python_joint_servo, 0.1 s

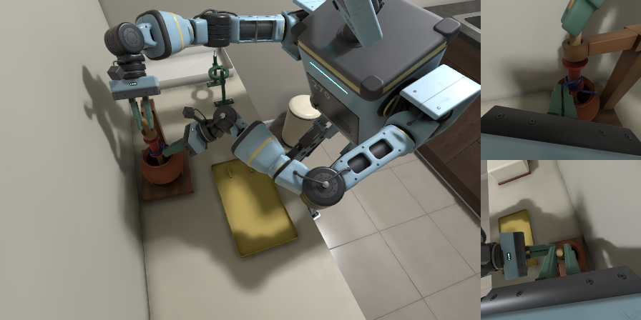R joints 124 16 -72 40 106 -82 -49, 712 -100 277, 16 58 -80, 97 -26 0, 15. L joints 102 8 -78 85 15 -67 -132, 683 -64 181, 87 -22 -43, -38 -87 -31, 2. Torso joints 378. Base. Camera 716 418 765, -30 -49 -82, -88 48 3
right.servo_j([2.167, 0.272, -1.264, 0.705, 1.857, -1.428, -0.854])
right.gripper.move(0.015)
left.servo_j([1.783, 0.138, -1.354, 1.486, 0.255, -1.171, -2.310])
left.gripper.move(0.002)
torso.move(0.378)
base.move(0.000, 0.000, 0.000)

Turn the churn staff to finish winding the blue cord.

right.servo_j([2.170, 0.281, -1.270, 0.728, 1.848, -1.421, -0.818])
right.gripper.move(0.000)
left.servo_j([1.786, 0.155, -1.367, 1.486, 0.240, -1.137, -2.329])
left.gripper.move(0.000)
